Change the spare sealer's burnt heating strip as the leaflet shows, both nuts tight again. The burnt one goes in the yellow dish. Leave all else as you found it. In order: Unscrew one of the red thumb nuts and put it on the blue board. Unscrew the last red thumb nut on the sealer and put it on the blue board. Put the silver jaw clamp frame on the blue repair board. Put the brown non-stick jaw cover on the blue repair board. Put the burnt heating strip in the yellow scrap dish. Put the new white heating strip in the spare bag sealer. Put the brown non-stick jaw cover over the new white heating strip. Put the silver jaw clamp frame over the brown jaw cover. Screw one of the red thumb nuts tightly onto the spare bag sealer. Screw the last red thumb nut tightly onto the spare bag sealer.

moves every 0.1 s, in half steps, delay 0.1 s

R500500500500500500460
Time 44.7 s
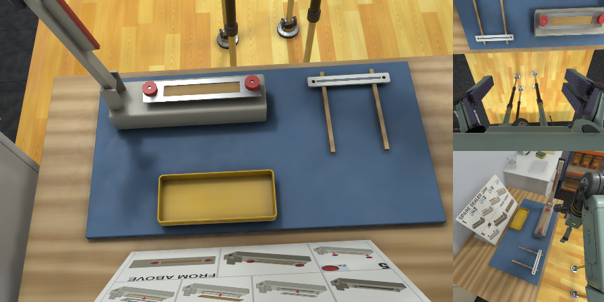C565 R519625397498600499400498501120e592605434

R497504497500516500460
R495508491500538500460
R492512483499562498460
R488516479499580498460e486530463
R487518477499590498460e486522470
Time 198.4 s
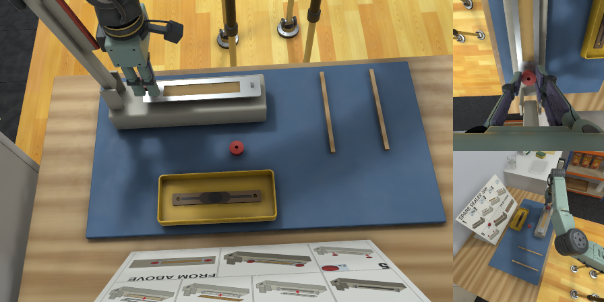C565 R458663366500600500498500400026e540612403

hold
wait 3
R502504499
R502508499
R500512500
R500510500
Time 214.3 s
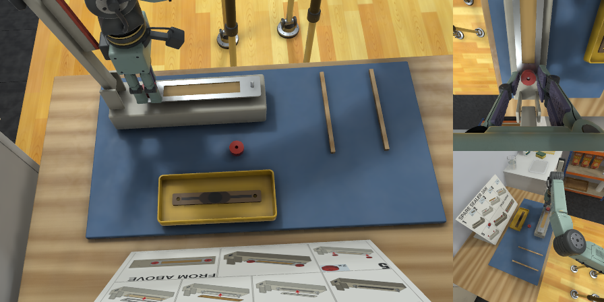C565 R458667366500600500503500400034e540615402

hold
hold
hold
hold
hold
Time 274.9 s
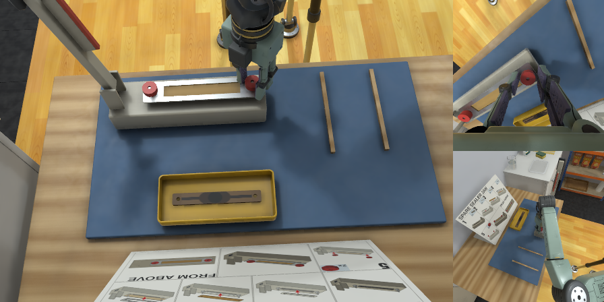C565 R506667367500600500583500445034e581625413

R498500501500426500500
R500500500500392500500
R500500500500382500500
R500500500500378500500
R500500500500378500500
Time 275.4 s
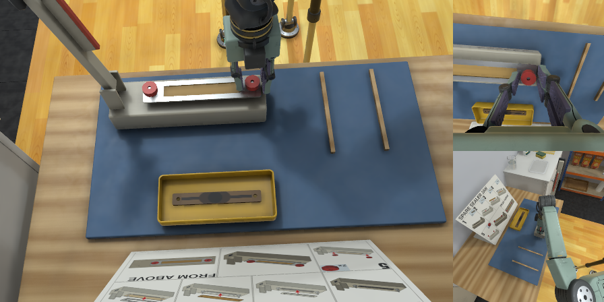C565 R506667367500600500598500521034e580619415

R502500499498380501500e502490506
R500498500498378501500e503502500
R500500500500378500500e502506499
R500500500500380500500e499502498
R500500500500380500500e502504499
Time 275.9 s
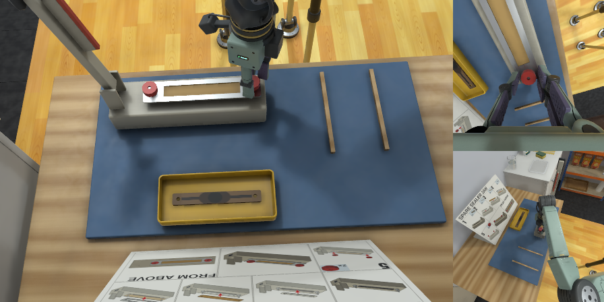C565 R506667367500600500524500597034e580616417

R500500500498382501500
R500500500498382501500e500500500
R500500500500378500500e500502500
R500502500500380500500e501512494
R500500500500382500500
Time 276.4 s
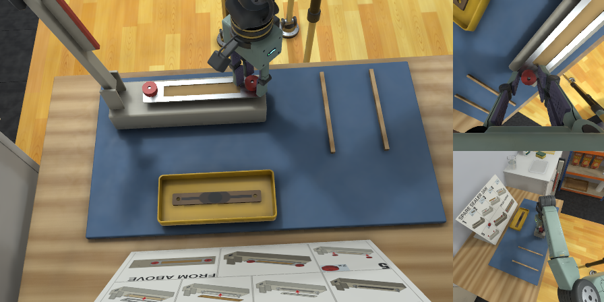C565 R506667367500600500423500564034e580616417

R500500500498382501500e500500500
R500498500500378500500e500496503
R500500500500380500500e500506497
R500500500500378500500e500498500
R500500500498380501500e500500500
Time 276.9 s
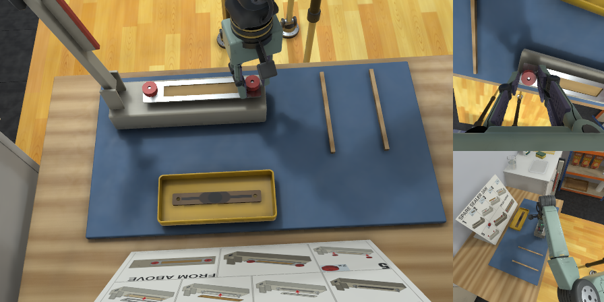C565 R506667367500600500408500460034e580616417

R500500500500382500500e500500500
R500500500500380500500e498494501
R500500500500380500500e500498500
R500500500500408500500
R500500500500452500500
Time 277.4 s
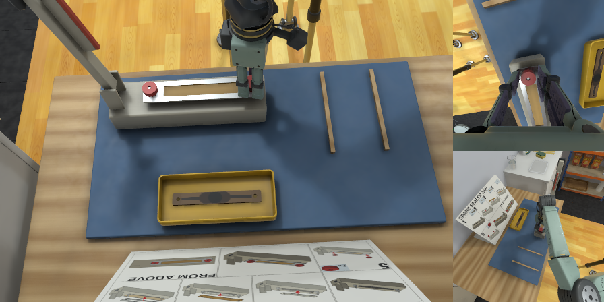C565 R506667367500600500492500400034e580615417

R500500500500486500500
hold
hold
R500500500500500500488
hold
hold
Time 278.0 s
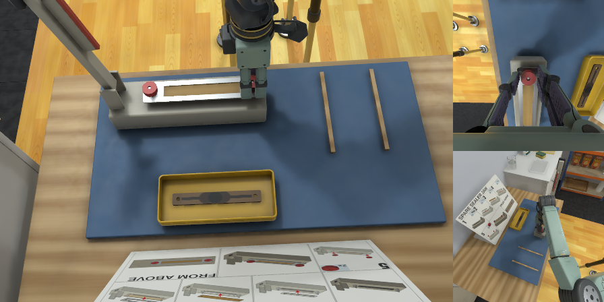C565 R506667367500600500504500400032e580614417

hold
hold
R500500500500500500495
R500500500500528500500
R500500500500574500500e504530489
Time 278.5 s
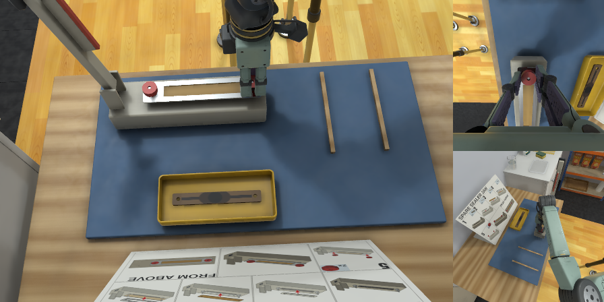C565 R506667367500600500504500400026e580614417

R500500500500606500500
R500500500500618500500
R500500500500622500500
R500500500500622500500
R500500500500620500500e499510496
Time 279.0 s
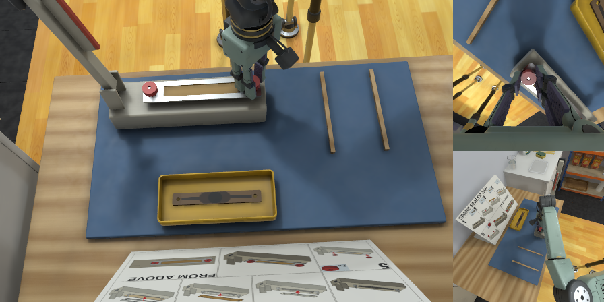C565 R506667367500600500424500436026e581623414

R500500500500618500500
R500500500502622499500e499508496
R500500500502622499500e498494501
R500500500500620500500
R500500500500618500500e498494501
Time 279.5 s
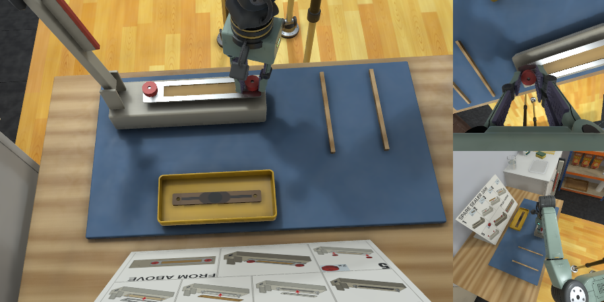C565 R506667367500600500408500540026e581625413

R500500500500618500500e498492501
R500500500500622500500
R500500500500620500500e500500500
R500500500500620500500
R500500500499620498500e498494501
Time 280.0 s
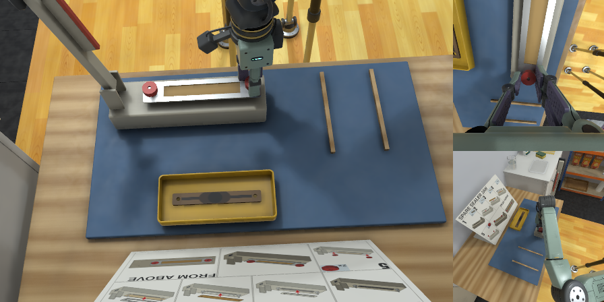C565 R506667367499600500495500600026e581625413

R500500500499620498500e498492501
R500500500500620500500
R500500500500622500500e499502498
R500500500500622500500e498496501
R500500500500622500500
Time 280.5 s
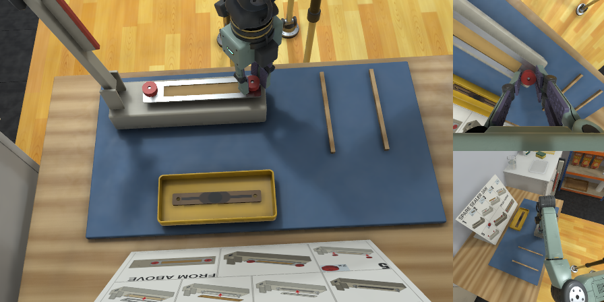C565 R506667367500600500587500550026e581625413

R502500499499618498500e498494501
R500500500499620498500
R499500498500594500500
R499500498500548500500
hold
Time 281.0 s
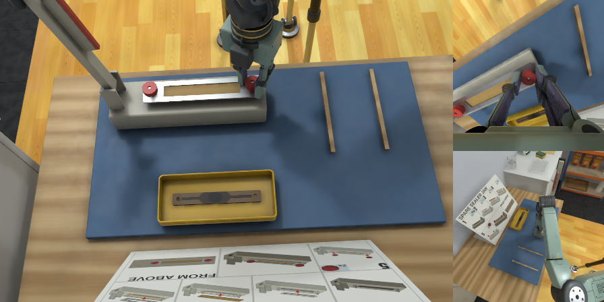C565 R506667367500600500587500450026e581627413

hold
R500500500499500498514
R500500500499500498508
hold
hold
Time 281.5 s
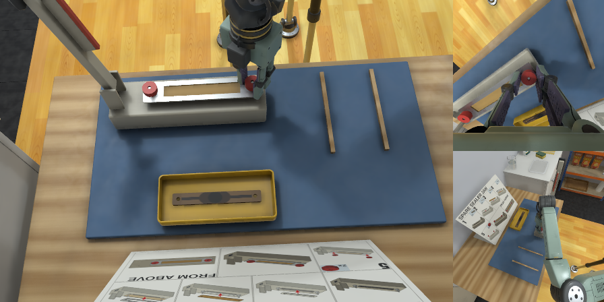C565 R505667367500600500583500445031e580627412

R502500499500492500500
R502500499500450500500
R500500500500406500500e502470512
R500498500498382501500
R500498500498382501500
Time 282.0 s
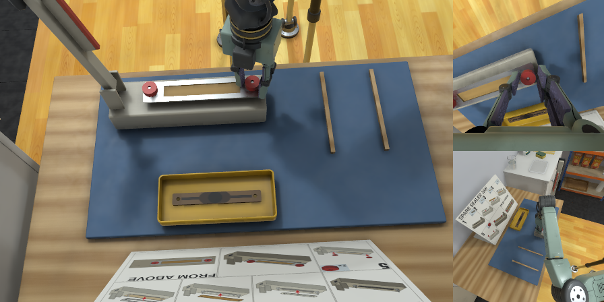C565 R506667367501600500597499478034e580624413

R500500500501382502500
R500500500501378502500
R500498500500380500500e499486506
R500498500500380500500
R500500500498378501500e503504500
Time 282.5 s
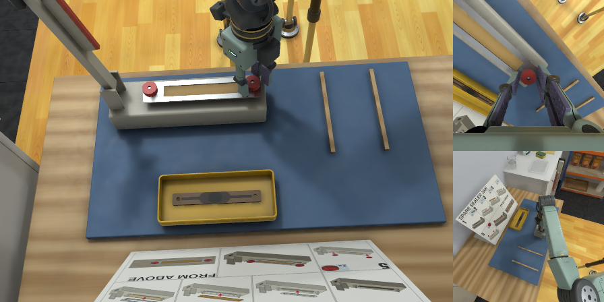C565 R506667367500600500564500577034e580616416

R500500500498378501500
R500500500500380500500e500506497
R500498500500380500500e499502498
R499500498500380500500e500500500
R500500500500378500500e500498500
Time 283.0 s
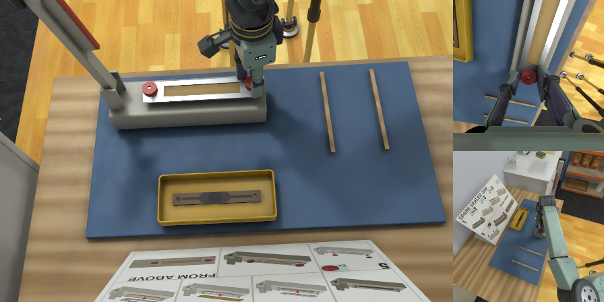C565 R506667367500600500460500592034e580616416

R498498501500380500500e502504499
R500500500500380500500e500502500
R500500500500380500500e500500500
R500498500500380500500e500500500
R500498500500382500500e500494503
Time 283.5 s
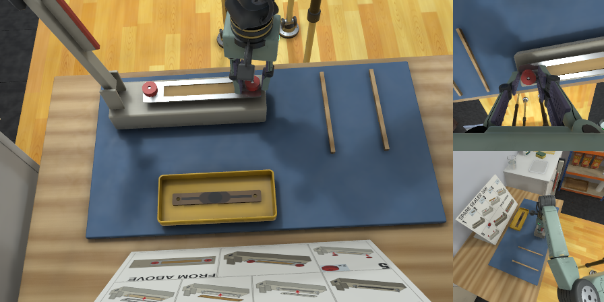C565 R506667367500600500400500503034e580616416

R500500500500380500500e500500500
R500500500500378500500e500498500
R500500500500380500500e500506497
R500500500499380498500
R500500500500386500500e496480508
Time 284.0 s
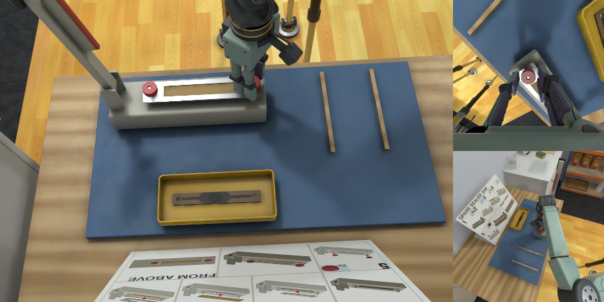C565 R506667367500600500452500413034e580616416

R500498500500428500500
R502500499500472500500
hold
R500500500
R498500501500502500488
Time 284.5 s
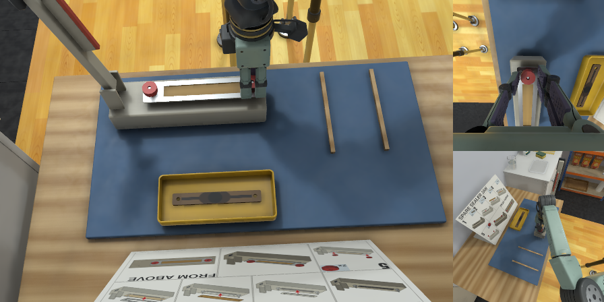C565 R506667367500600500504500400034e580613418

hold
R500500500500500500500
hold
hold
hold
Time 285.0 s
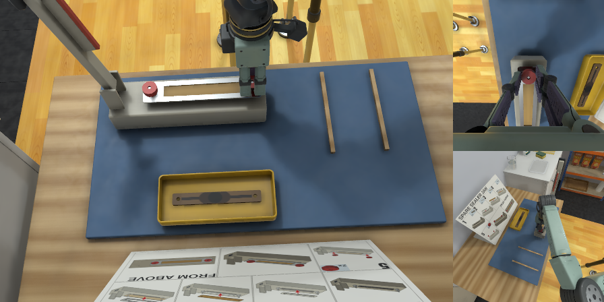C565 R505667367500600500504500400026e579613418

R502500499500508500495
R502500499500546500500
R502500499500586500500
R502500499500606500500
R502500499500612500500
